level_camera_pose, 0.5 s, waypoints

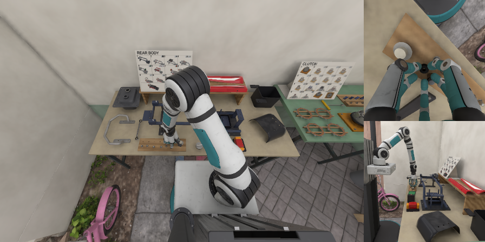R -73 863 373, 2 100 3, -98 1 22, 32, tips 0 -24 147, 24 -8 146, 14 19 147, -14 19 147, -24 -7 146. Base. Head 0 57. Camera 906, 0 84 54, 100 0 0
R482716343502600503402501522032t500500500i500500500m500500500r500500500l500500500 B500500500 E500500

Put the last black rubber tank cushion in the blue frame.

R482721343502600503402501522023t500503499i496502499m498497499r502496498l504501499
